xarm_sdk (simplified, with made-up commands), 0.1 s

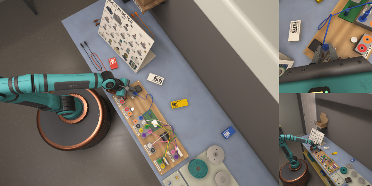R 395 -406 53, 24 -60 -77, -93 -37 0, 23. Base. Camera 184 -614 1268, 19 14 -97, 57 -82 -1
arm.set_servo_cartesian([395.2, -406.3, 53.3, -179.9, -40.0, -68.5])
arm.set_gripper_position(176)
base.move(0.0, 0.0, 0.0)

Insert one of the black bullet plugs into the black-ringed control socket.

arm.set_servo_cartesian([391.2, -388.8, 74.0, -180.0, -39.5, -68.7])
base.move(0.0, 0.1, 0.0)
